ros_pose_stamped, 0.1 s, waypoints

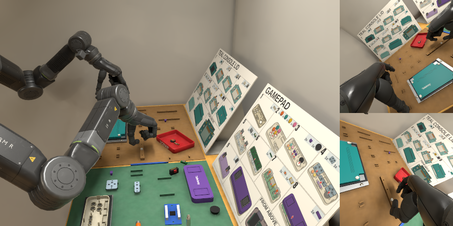R 513 -21 33, 0 0 -100, 92 39 0, 9, tips 17 30 106, 18 64 108, 7 44 74, -10 40 66, -21 39 59. L 479 247 130, 0 0 -100, -96 29 0, 72, tips 15 12 123, 16 -106 123, 7 -43 75, -10 -41 66, -21 -38 59. Base. Camera 279 -889 538, 33 85 -41, 93 -36 -1
right_pose: {position: {x: 0.5135, y: -0.0214, z: 0.0330}, orientation: {x: 0.553, y: 0.833, z: -0.001, w: 0.001}}
right_gripper: {position: 0.0092}
right_thumb: {thumb_x: 0.0172, thumb_y: 0.0298, thumb_z: 0.1064}
right_index: {index_x: 0.0177, index_y: 0.0645, index_z: 0.1081}
right_middle: {middle_x: 0.0067, middle_y: 0.0436, middle_z: 0.0736}
right_ring: {ring_x: -0.0101, ring_y: 0.0399, ring_z: 0.0656}
right_little: {little_x: -0.0214, little_y: 0.0393, little_z: 0.0594}
left_pose: {position: {x: 0.4786, y: 0.2471, z: 0.1298}, orientation: {x: -0.594, y: 0.805, z: 0.000, w: 0.000}}
left_gripper: {position: 0.0719}
left_thumb: {thumb_x: 0.0147, thumb_y: 0.0123, thumb_z: 0.1229}
left_index: {index_x: 0.0156, index_y: -0.1059, index_z: 0.1234}
left_middle: {middle_x: 0.0066, middle_y: -0.0433, middle_z: 0.0745}
left_ring: {ring_x: -0.0096, ring_y: -0.0405, ring_z: 0.0662}
left_little: {little_x: -0.0211, little_y: -0.0385, little_z: 0.0592}
base: {forward: 0.0000, left: 0.0000, turn_left: 0.000}

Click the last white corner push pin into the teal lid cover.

right_pose: {position: {x: 0.5127, y: -0.0233, z: 0.0250}, orientation: {x: 0.555, y: 0.832, z: -0.002, w: 0.002}}
right_thumb: {thumb_x: 0.0172, thumb_y: 0.0307, thumb_z: 0.1064}
right_index: {index_x: 0.0176, index_y: 0.0642, index_z: 0.1080}
right_middle: {middle_x: 0.0066, middle_y: 0.0436, middle_z: 0.0738}
right_ring: {ring_x: -0.0103, ring_y: 0.0405, ring_z: 0.0652}
right_little: {little_x: -0.0208, little_y: 0.0393, little_z: 0.0592}
left_pose: {position: {x: 0.4778, y: 0.2476, z: 0.1301}, orientation: {x: -0.593, y: 0.806, z: -0.001, w: 0.000}}
left_gripper: {position: 0.0718}
left_thumb: {thumb_x: 0.0148, thumb_y: 0.0124, thumb_z: 0.1232}
left_index: {index_x: 0.0158, index_y: -0.1064, index_z: 0.1231}
left_middle: {middle_x: 0.0066, middle_y: -0.0433, middle_z: 0.0746}
left_ring: {ring_x: -0.0097, ring_y: -0.0405, ring_z: 0.0654}
left_little: {little_x: -0.0207, little_y: -0.0383, little_z: 0.0577}
base: {forward: 0.0000, left: -0.0001, turn_left: 0.000}
